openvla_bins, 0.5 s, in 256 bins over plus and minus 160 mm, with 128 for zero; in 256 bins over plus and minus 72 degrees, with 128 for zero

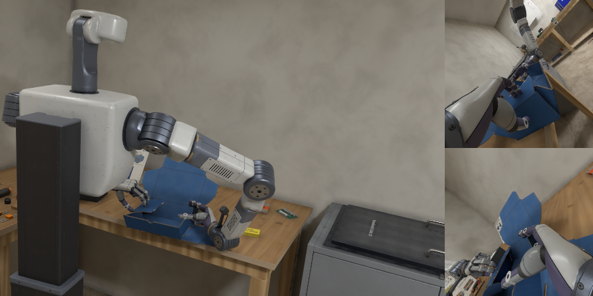R -137 237 1750, -95 -21 25, 30 -29 91, 96, tips 18 -12 123, 24 104 125, 9 107 126, -10 41 66, -21 39 60. L -329 225 1784, 46 83 31, -87 36 33, 52, tips 15 -13 124, 24 -80 125, 6 -80 125, -10 -40 66, -22 -39 60. Base. Camera 1630, 10 -96 -26

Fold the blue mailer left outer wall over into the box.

128 128 128 128 128 128 255 126 128 127 128 128 128 126 128 128 128 128 128 128 128 128 125 124 129 125 127 111 163 128 132 128 128 122 128 128 124 128 128 128 128 128 128 128 128 128 128
